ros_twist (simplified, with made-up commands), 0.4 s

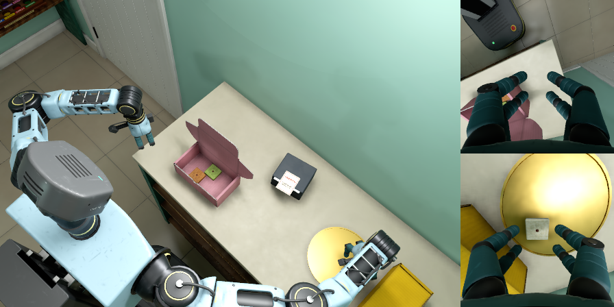R 493 -555 61, 0 0 -100, 62 78 0, 53, tips 18 -35 131, 19 35 131, -19 34 131, -19 -34 131. L 382 233 150, 0 -1 -100, 50 86 -1, 29, tips 19 22 131, 19 -23 131, -19 -23 131, -19 23 131. Base. Camera 54 -388 1270, 37 28 -89, 62 -79 1

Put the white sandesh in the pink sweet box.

right_twist: {linear: {x: -0.001, y: 0.001, z: -0.060}, angular: {x: 0.00, y: 0.00, z: -0.01}}
right_gripper: {position: 0.053}
right_thumb: {thumb_x: 0.000, thumb_y: 0.000, thumb_z: 0.000}
right_index: {index_x: 0.000, index_y: 0.000, index_z: 0.000}
right_middle: {middle_x: 0.000, middle_y: 0.000, middle_z: 0.000}
right_ring: {ring_x: 0.000, ring_y: 0.000, ring_z: 0.000}
left_twist: {linear: {x: 0.001, y: 0.000, z: 0.000}, angular: {x: 0.00, y: 0.00, z: 0.00}}
left_gripper: {position: 0.030}
left_thumb: {thumb_x: 0.000, thumb_y: 0.000, thumb_z: 0.000}
left_index: {index_x: 0.000, index_y: 0.000, index_z: 0.000}
left_middle: {middle_x: 0.000, middle_y: 0.000, middle_z: 0.000}
left_ring: {ring_x: 0.000, ring_y: 0.000, ring_z: 0.000}
cmd_vel: {linear: {x: 0.000, y: 0.000}, angular: {z: 0.000}}
